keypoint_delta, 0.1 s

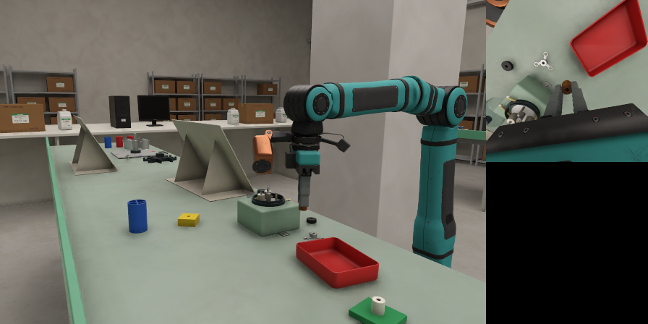R 143 230 795, -1 100 1, -1 1 -100, 18. Camera 1248, 0 17 98, 100 0 0

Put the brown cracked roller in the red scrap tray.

R523520439501501481502500516
